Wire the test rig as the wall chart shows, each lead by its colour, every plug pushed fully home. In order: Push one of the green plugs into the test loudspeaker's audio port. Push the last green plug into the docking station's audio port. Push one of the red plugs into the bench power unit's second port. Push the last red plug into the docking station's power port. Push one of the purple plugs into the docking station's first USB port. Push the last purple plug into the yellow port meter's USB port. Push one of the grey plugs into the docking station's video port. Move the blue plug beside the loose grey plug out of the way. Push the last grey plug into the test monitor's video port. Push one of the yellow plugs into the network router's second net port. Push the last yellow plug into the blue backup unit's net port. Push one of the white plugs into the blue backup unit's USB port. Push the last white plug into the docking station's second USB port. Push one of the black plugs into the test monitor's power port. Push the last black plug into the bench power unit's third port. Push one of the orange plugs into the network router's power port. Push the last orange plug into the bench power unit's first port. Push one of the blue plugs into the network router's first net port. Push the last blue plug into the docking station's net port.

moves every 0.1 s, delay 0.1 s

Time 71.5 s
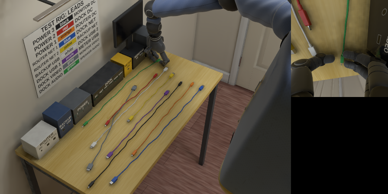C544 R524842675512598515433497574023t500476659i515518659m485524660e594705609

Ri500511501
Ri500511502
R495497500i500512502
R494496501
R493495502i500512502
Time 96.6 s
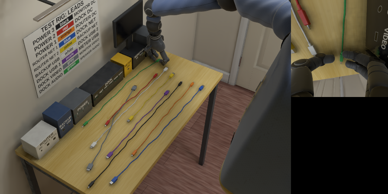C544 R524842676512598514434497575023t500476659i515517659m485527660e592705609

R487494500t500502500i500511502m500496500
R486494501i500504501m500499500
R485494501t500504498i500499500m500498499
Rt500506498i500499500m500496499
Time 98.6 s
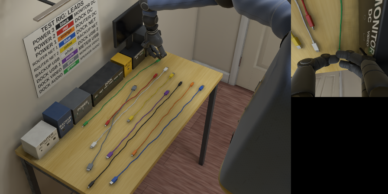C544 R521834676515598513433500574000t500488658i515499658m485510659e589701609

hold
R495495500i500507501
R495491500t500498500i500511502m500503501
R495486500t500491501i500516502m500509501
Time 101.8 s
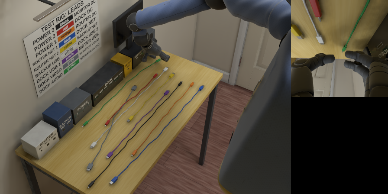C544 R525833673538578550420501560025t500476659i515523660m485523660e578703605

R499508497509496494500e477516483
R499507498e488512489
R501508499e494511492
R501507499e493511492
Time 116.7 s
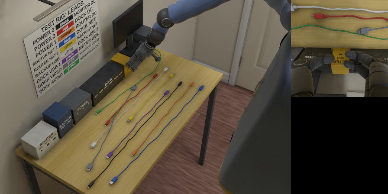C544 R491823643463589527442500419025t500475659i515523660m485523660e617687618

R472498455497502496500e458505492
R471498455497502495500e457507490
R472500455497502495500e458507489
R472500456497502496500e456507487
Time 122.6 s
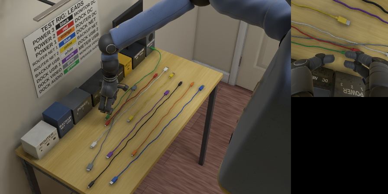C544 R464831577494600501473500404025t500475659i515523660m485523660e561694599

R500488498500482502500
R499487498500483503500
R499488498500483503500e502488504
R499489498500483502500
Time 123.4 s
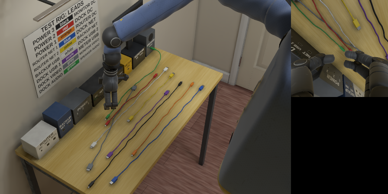C544 R461824576488599496527500404025t500475659i515523660m485523660e563684602

R497507497499482502500
R498508498499482502500
R500508498499483503500
R502509498499483503500e496502498
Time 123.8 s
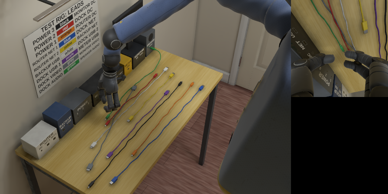C544 R460828575486599491553500415025t500475659i515523660m485523660e562685602

R502507498499483502500
R500505499499483502500
R499504500499486502500
R498501500499490501500
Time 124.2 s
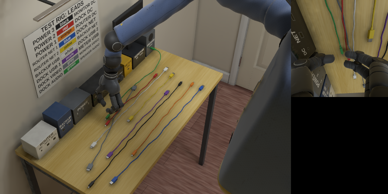C544 R460832575486598486573500431025t500475659i515523660m485523660e561684601

R499500499499495500500
hold
hold
hold
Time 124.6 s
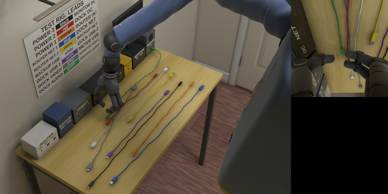C544 R459832575487598484577500436025t500475659i515523660m485523660e560684600

R503505498500494500500
R504512497500488500500
R503516497501486500500
R502515499501487501500
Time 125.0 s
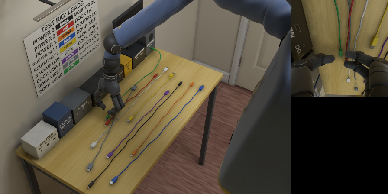C544 R461836574489598482584499446025t500475659i515523660m485523660e558685599

R501514498500492501500
R501513499500497500500
R501510499
R501506499
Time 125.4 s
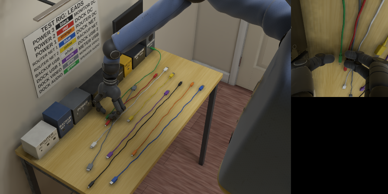C544 R461843574491598481589500455025t500475659i515523660m485523660e555689597

R500503499
R500503499
Ri500501502
Ri500501503
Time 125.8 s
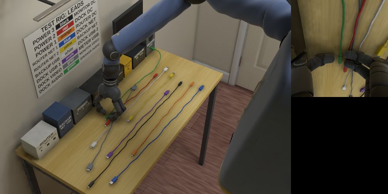C544 R461843574491598481589499455025t500475659i515523658m485523660e554690596

hold
R500499499i500501504
R501497499500499501500
R502498498
R503499498
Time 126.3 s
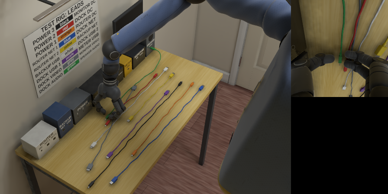C544 R461843574491598481589499455025t500475659i515523660m485523660e554689596

hold
R502499498
Rt500504500i500496501m500495500
Rt500505500i500495500
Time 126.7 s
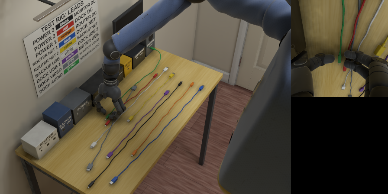C544 R461843574491598481590500456024t500475659i515521660m485523660e555689597

Ri500494500m500495500
Rt500504500i500494500m500495500
Rt500503500i500494500m500495500
Rt500503500i500495500m500495500
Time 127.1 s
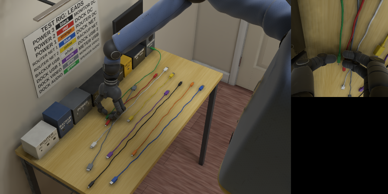C544 R462843574491598481590500456014t500480659i515516660m485517660e555689597

Rt500504500i500495500m500495500
Rt500504500i500495500m500495500
Rt500504500i500495500m500495500
Rt500504500i500495500m500494500
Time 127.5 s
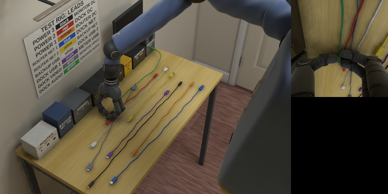C544 R462843574491598481590500456004t500485659i515511660m485511660e555689597

Rt500499500i500495500m500499499
Ri500495500
Rt500501499i500499499m500497498
Rt500505498i500498498m500495498
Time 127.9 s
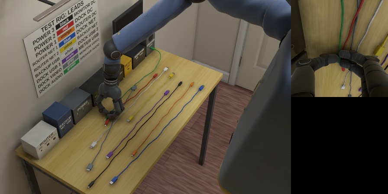C544 R462843574491598481590500456001t500485659i515507661m485510661e555689597

hold
R500497498
R500493498t500505497m500494497
R501489499t500506497i500497498
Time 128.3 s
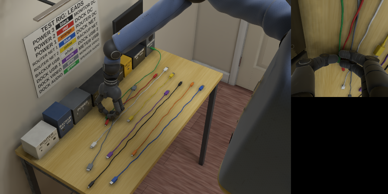C544 R461842574491598481590500456001t500486659i515507660m485510661e555689597

R501486499i500496498
R501485499
R500485499t500507496m500493496e497490500
R500490498e497494499
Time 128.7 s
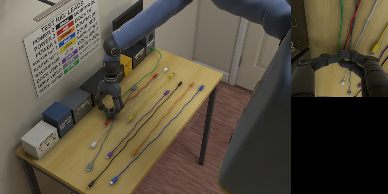C544 R462838574491598481590500455001t500486659i515507660m485511661e557686598

R500496498t500508496i500495497m500492496
hold
hold
hold
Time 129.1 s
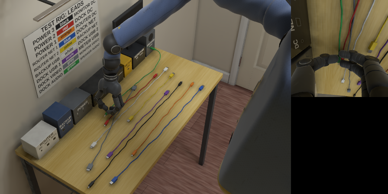C544 R462835574491598481590500456000t500486659i515507660m485511662e557683599

hold
hold
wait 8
R505492503500508500500
R509486508500516500500
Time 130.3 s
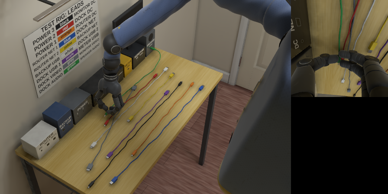C544 R462835574491598481590500456000t500486659i515507660m485511662e557683599

R513483512500518500500
R513483514500518500500
R513485517500518500500
R512487519500518500500
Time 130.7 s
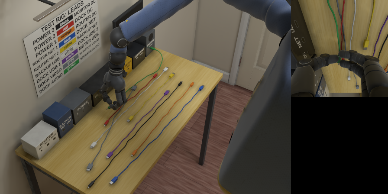C544 R466829579486598484575500434000t500486659i515506660m485511662e567682605

R511490521499518500500
R510491521499518500500
R512493522500518500500e520500508
R514494521500518500500e518500507
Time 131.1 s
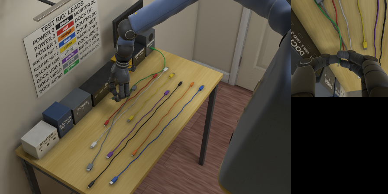C544 R471825589482598488554500416000t500488659i515503658m485512663e578682610

R514495520500518500500
R514495521500518500500
R515498521500518500500
R514498521500518500500
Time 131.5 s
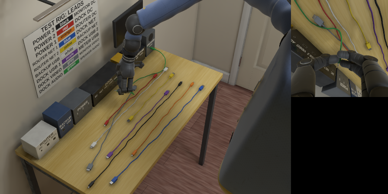C544 R478823599480598493529499404000t500488659i515503658m485512663e588682613

R513499521500518500500m500490494
R513500521501518500500
R512501522501518500500e510505502
R511502522500518500500e510503502
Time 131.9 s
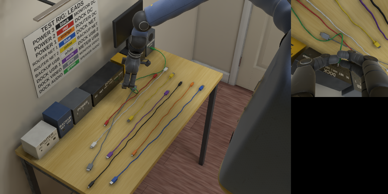C544 R484824609478598499501500400000t500488659i515503658m485512663e596684615

R508503522500518501500
R507506522501519500500
R504509522501519500500
R499512519500518500500
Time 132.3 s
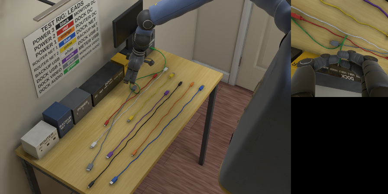C544 R488826619479598506472499404000t500488659i515503658m485512663e600686616

R496512514500518500500
R494510509501517501500
R495508505501510501500
R497504502
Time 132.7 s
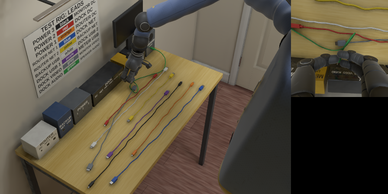C544 R486832627481597511447499415000t500488659i515503658m485512663e597691614

hold
R500499499
R500498499
hold
hold
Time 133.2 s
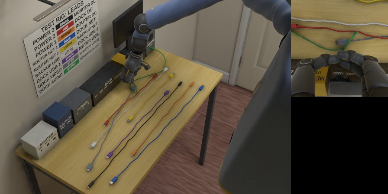C544 R486833628480597512445499416000t500488659i515503657m485512663e596693613

hold
R517497505e510496503
R534495511500500499500
R546494516
R551495517
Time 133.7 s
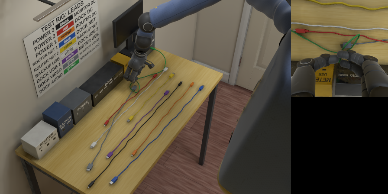C544 R492833631481597512445500416000t500488659i515503657m485512663e602690615

R552495518
R551496518e542493505
R551497518e539492504
R550497518
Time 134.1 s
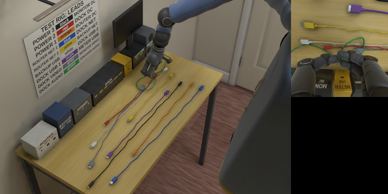C544 R515831639481597512445500416000t500488659i515503657m485512663e622687618

R551498518500500499500
R551500518
R551505518
R549510517e528500497
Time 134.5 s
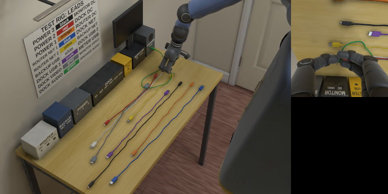C544 R538831647482598512445500416000t500488659i515503657m485512663e641684618

R538516513500500499500e514501498
R525520508
R514518504
R506512501
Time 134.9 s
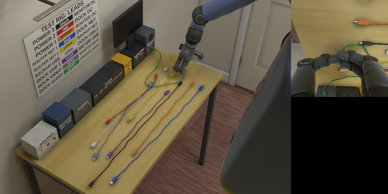C544 R555839653483598512445500416000t500488659i515503657m485512663e650684617

R501506499
Rt500505497i500499500m500492495
R501500498t500502500m500497499
Rt500499500i500501500m500501500
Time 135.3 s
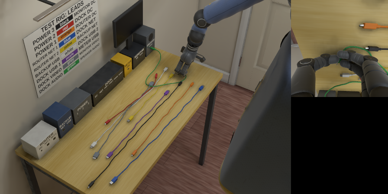C544 R556842654483598512445500416000t500488658i515503657m485512663e650686617

Rt500497500i500503500m500502500
Rt500496500i500504500m500504500
Rt500495500i500505500m500505500
Rt500493500i500514502m500507499
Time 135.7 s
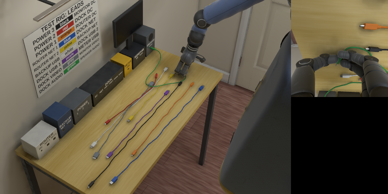C544 R556843654483598512445500416001t500485659i515504657m485514663e650686617

Rt500496500i500516503m500504498
Ri500516503m500502498
Ri500505501m500500498
Rt500507500i500496501m500494499
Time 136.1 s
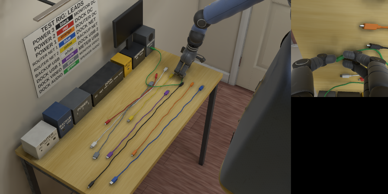C544 R556843653483598512445500416017t500480659i515520660m485519661e650686617

Ri500495500
Rt500505500i500495500m500495500
Rt500503500i500495500m500495500
Rt500498500i500495500m500500499
